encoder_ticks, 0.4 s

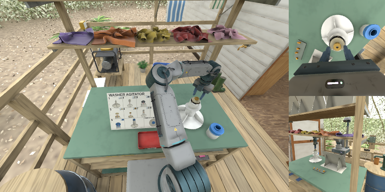R joints -16 63 -81 94 64 80 160, 532 -264 263, 1 0 -100, -80 -60 -1, 44. Torso joints 612. Base. Camera 4 145 825, 70 -4 -71, -6 -100 0
1865,2765,1125,3118,2775,2961,3865,44,612,0,0,2048

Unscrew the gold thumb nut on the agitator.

1868,2776,1143,3131,2789,2939,3855,44,612,0,0,2048
